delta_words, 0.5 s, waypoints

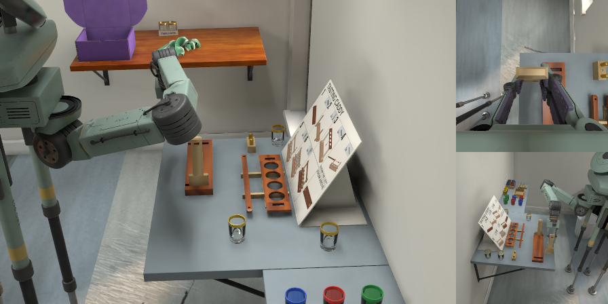R -199 767 1642, -2 87 50, 100 0 3, 31. Base. Camera 942, -1 49 87, 100 2 0

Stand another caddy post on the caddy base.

R left 4 down 42 away 32 tipaway 0 close 9 B500500500
